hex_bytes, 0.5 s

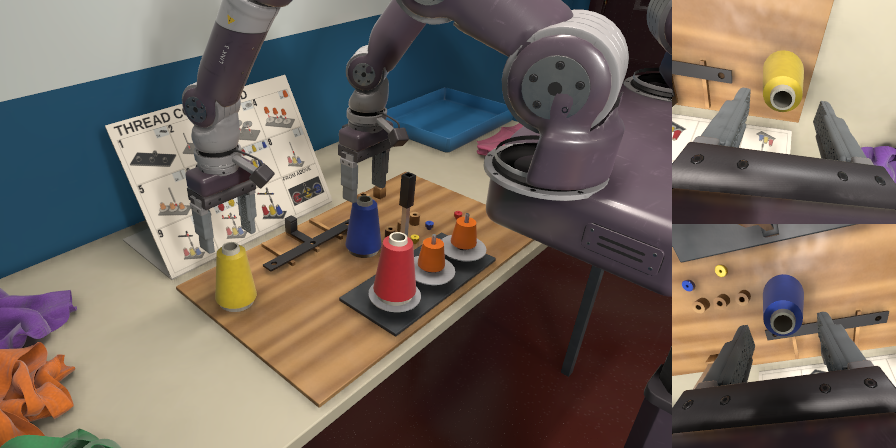R 55 506 940, 0 100 0, -70 0 -71, 70. L -175 506 779, 1 100 0, -71 0 -70, 70. Base. Camera 656, 0 53 85, 100 0 0

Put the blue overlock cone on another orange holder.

7F67F79F680080080042A7F77FE9F0800800800401800800800
